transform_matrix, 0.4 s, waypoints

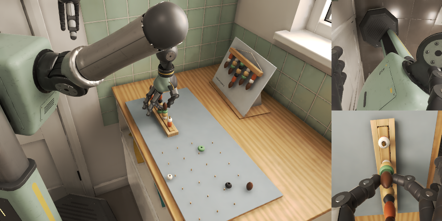R 277 -475 106, -1 2 -100, -57 82 2, 13, tips 0 -16 143, 23 79 145, 0 14 145, -23 79 145. L 225 -168 410, -22 3 -98, -82 -55 17, 126, tips 0 76 145, 23 -74 147, 0 -74 147, -23 -74 147. Camera -516 -632 728, 77 15 -63, 20 -98 1
right matrix: -0.822 -0.569 -0.008 0.277 -0.569 0.822 0.022 -0.475 -0.006 0.023 -1.000 0.106; gripper: 0.013; thumb: 0.000 -0.016 0.143; index: 0.023 0.079 0.145; middle: 0.000 0.014 0.145; ring: -0.023 0.079 0.145
left matrix: 0.530 -0.820 -0.216 0.225 -0.836 -0.548 0.029 -0.168 -0.142 0.165 -0.976 0.410; gripper: 0.126; thumb: 0.000 0.076 0.145; index: 0.023 -0.074 0.147; middle: 0.000 -0.074 0.147; ring: -0.023 -0.074 0.147

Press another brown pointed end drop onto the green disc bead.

right matrix: -0.822 -0.570 -0.012 0.277 -0.570 0.821 0.025 -0.474 -0.004 0.028 -1.000 0.109; gripper: 0.000; thumb: 0.000 0.012 0.128; index: 0.023 0.078 0.145; middle: 0.000 -0.027 0.118; ring: -0.023 0.078 0.145
left matrix: 0.531 -0.819 -0.217 0.226 -0.835 -0.549 0.029 -0.170 -0.143 0.166 -0.976 0.410
